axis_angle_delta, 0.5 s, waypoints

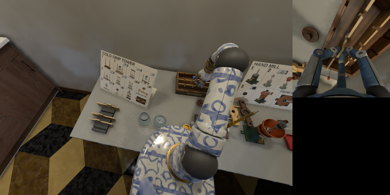R 603 -110 86, -2 3 -100, 100 5 -2, 1, tips 0 -11 146, 5 5 144, -5 5 145. Base. Head 12 60. Camera 5 165 813, 49 10 -87, 21 -98 0

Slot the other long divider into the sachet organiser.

position: -0.1 0.0 -1.9; rotation: -0.12 -0.98 -0.15 0.1; gripper: 2.1; thumb: 0.0 2.3 -1.4; index: -2.3 -1.6 -2.0; middle: 2.5 -1.6 -2.2
base: 0.0 0.0 0.0
